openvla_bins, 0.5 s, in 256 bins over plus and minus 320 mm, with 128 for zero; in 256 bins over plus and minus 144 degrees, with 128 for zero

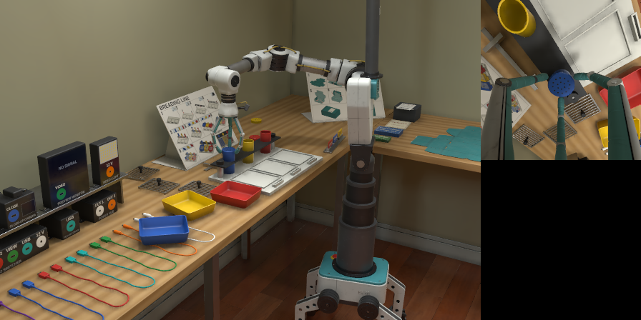R -49 -43 2441, -1 93 36, -10 35 -93, 61, tips 0 -37 199, 33 19 199, -31 18 199. Base. Camera 1794, 0 -93 -35

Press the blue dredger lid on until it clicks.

128 122 125 128 128 128 96 128 128 128 128 128 128 127 129 128 128 128 128
